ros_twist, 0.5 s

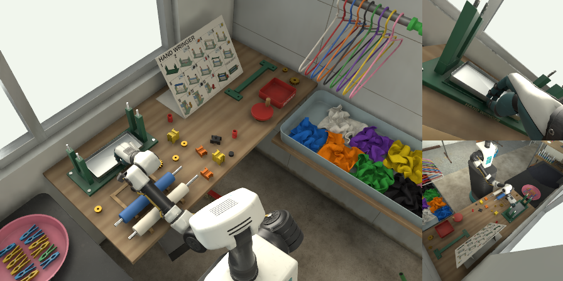R 753 -122 35, 39 0 -92, 92 -5 39, 0, tips 15 41 123, 24 53 126, 6 53 125, -10 43 56, -22 41 51. Base. Camera -94 287 1255, 42 -46 -78, -74 -67 0

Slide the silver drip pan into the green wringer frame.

twist: {linear: {x: 0.001, y: -0.001, z: 0.001}, angular: {x: 0.00, y: 0.00, z: 0.00}}
gripper: {position: 0.000}
thumb: {thumb_x: 0.000, thumb_y: 0.000, thumb_z: 0.000}
index: {index_x: 0.000, index_y: 0.000, index_z: 0.000}
middle: {middle_x: 0.000, middle_y: 0.000, middle_z: 0.000}
ring: {ring_x: 0.000, ring_y: 0.000, ring_z: 0.000}
little: {little_x: 0.000, little_y: 0.000, little_z: 0.000}
cmd_vel: {linear: {x: 0.000, y: 0.000}, angular: {z: 0.000}}
